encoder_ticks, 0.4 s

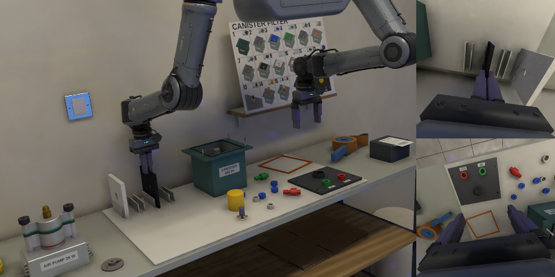R joints -41 5 -5 128 2 -86 5, 195 -230 238, 0 0 -100, 0 100 0, 94. L joints 6 12 7 72 -47 -75 38, 429 326 138, 0 0 -100, -1 100 0, 7. Torso joints 734. Base. Camera -977 865 651, 84 -48 -27, -52 -85 -9
1576,2102,1988,3501,2067,1068,2110,94,2112,2183,2122,2867,1519,1199,2486,7,734,0,0,2048

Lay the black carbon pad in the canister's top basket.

1575,2102,1988,3502,2067,1068,2110,94,2069,2114,2221,3019,1446,1105,2520,4,734,0,0,2048
